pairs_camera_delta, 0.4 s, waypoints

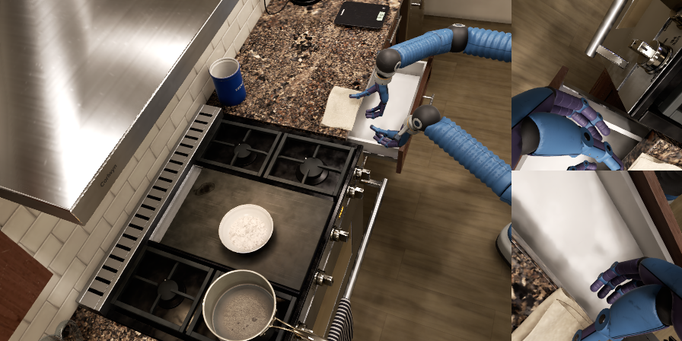R 411 -262 1878, -63 37 68, 73 59 35, 85, tips 15 -8 141, 23 92 142, 6 92 142, -11 92 137. L 435 -139 1730, -68 -22 70, -45 -63 -63, 31, tips 15 -19 144, 23 -64 142, 6 -64 142, -11 -65 137. Camera 2310, -17 -59 -79

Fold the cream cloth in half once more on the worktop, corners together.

R: position x=-30 y=+22 z=-1 rotation rx=+0.1 ry=-0.2 rz=+0.1 grip=-1 thumb thumb_x=+0 thumb_y=+0 thumb_z=+0 index index_x=+0 index_y=-1 index_z=+0 middle middle_x=+0 middle_y=+0 middle_z=+0 ring ring_x=+0 ring_y=-1 ring_z=+0 | L: position x=+1 y=+0 z=+0 grip=+1 thumb thumb_x=+0 thumb_y=+0 thumb_z=+0 index index_x=+0 index_y=+0 index_z=+0 middle middle_x=+0 middle_y=+0 middle_z=+0
